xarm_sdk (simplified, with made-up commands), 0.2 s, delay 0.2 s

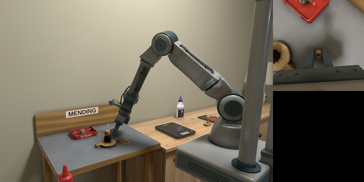R 599 211 20, 33 26 -91, 65 -76 2, 23. Base. Camera -327 861 462, 74 -65 -18, -66 -76 1
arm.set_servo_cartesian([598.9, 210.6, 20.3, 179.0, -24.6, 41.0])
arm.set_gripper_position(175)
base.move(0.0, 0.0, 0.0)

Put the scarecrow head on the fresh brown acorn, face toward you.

arm.set_servo_cartesian([593.5, 216.2, 55.3, 179.0, -24.6, 41.7])
arm.set_gripper_position(137)
